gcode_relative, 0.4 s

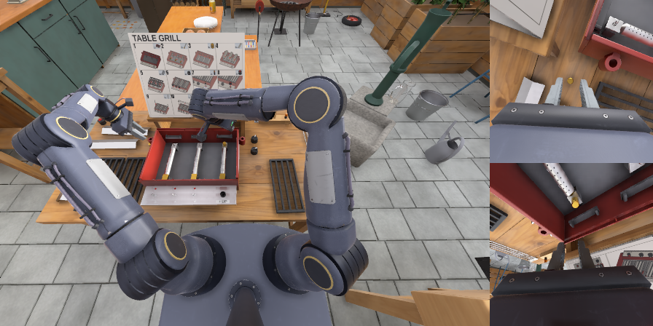R 545 60 980, 44 -25 -86, 50 87 0, 24. L 574 455 906, 9 -33 -94, -97 -25 0, 31. Base. Camera 42 2 1504, 53 -1 -85, -2 -100 0

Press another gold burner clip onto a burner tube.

T1 G91 G1 X54.3 Y-89.0 Z19.9 A0.0 B0.1 C3.9 S23.8
